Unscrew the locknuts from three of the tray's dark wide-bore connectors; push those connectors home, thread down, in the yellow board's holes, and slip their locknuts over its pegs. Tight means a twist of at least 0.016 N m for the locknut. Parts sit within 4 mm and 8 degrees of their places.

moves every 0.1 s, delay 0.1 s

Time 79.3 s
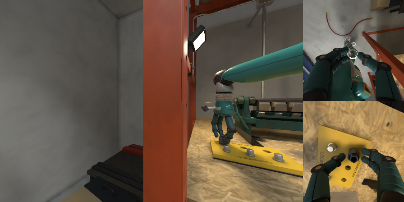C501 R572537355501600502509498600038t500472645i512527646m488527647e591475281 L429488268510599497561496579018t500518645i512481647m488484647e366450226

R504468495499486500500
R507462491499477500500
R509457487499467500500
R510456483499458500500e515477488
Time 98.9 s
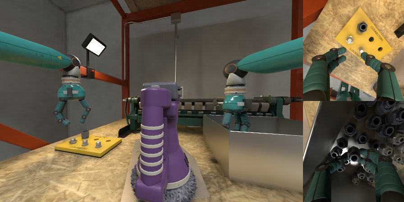C501 R573531341500600500593500536021t500481645i512521647m488516645e605470273 L422522355509600502588491546036t500527646i512475646m488474646e404471280

R496447497500495502500 L522479483486483481500
R492446493501490504500 L524478482483482480500
R485448488504481506500e506478490 L525478482482482480500
R478450482506471508500e510480486 L525479482481483482500
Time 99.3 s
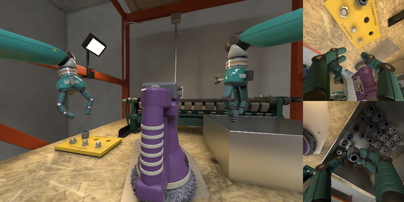C501 R570507339496600502588503547021t500481645i512521647m488516645e605462271 L433512347539591487568481570036t500527646i512475646m488474646e405470281

R472452477509464509500t500518493i500483494m500490497e513485484 L524480482481484483500
R468455474513459510500t500520491i500481493m500488496 L524480483480486483500
R465460474516456510500t500523490i500479492m500486495 L523481483479487484500
R465464475518455510500t500524489i500478491m500485494 L523481484478488485500
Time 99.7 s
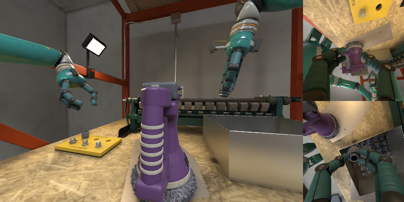C501 R557487329478597512548500588020t500481645i512521647m488516646e610455264 L444502339565572474546490588035t500527646i512475646m488474646e404473281

R465468477522455509500 L523481483477489486500
R464472479526455508500t500523489e511503489 L524481483476491486500
R463476479529455506500e510504491 L524481483475492486500
R463479480532456505500 L524481483475493486500
